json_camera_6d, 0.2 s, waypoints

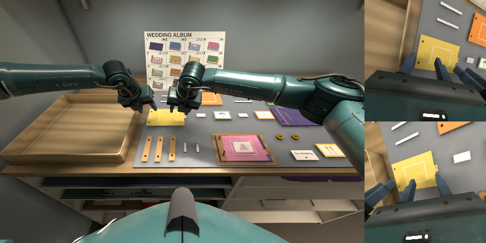R -11 -44 568, -19 36 92, 98 16 14, 50. L -140 -52 575, 18 35 92, 98 -14 -13, 50. Base. Head 0 44. Camera 440, 0 -72 -69
{"right": {"position": [-0.011, -0.044, 0.568], "rotation": [0.094, -0.921, 0.379, 0.978, 0.157, 0.137], "gripper": 0.050}, "left": {"position": [-0.140, -0.052, 0.575], "rotation": [-0.087, -0.927, 0.365, 0.980, -0.144, -0.134], "gripper": 0.050}, "base": [0.000, 0.000, 0.000], "head": [0.001, 0.766]}

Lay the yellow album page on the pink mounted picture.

{"right": {"position": [-0.014, -0.045, 0.569], "rotation": [0.096, -0.925, 0.367, 0.977, 0.159, 0.143], "gripper": 0.050}, "left": {"position": [-0.140, -0.052, 0.575], "rotation": [-0.086, -0.927, 0.365, 0.980, -0.144, -0.134], "gripper": 0.050}, "base": [0.000, 0.000, 0.000], "head": [-0.002, 0.767]}
